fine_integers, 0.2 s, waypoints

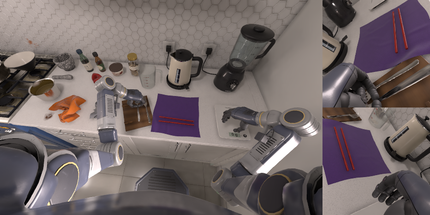R 374 -294 566, 0 0 -100, 76 64 0, 45, tips 15 17 124, 21 77 125, 4 77 125, -12 78 122, -28 80 109. L 487 184 482, 0 0 -100, -37 93 0, 0, tips 18 -37 106, 19 -52 108, 6 -44 65, -10 -42 58, -22 -41 52. Base. Head 6 57. Camera 103 7 1095, 54 5 -84, 10 -100 0
37409,-29360,56607,-13246,-28472,9,4467,1475,1713,12419,2082,7690,12518,428,7670,12521,-1211,7758,12161,-2794,7978,10940,48731,18386,48215,-5906,30841,-9,0,1769,-3737,10573,1911,-5181,10759,630,-4427,6533,-1033,-4226,5812,-2203,-4135,5243,0,0,0,981,9994

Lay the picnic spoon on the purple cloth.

37394,-29378,56607,-13247,-28473,12,4446,1470,1701,12406,2079,7663,12530,426,7658,12522,-1215,7817,12158,-2790,8063,10951,48363,17018,49158,-7247,30563,-1,37,1775,-4065,10356,1917,-4885,10622,623,-4446,6487,-1040,-4234,5822,-2113,-4062,5185,-5,2,-2,984,9994
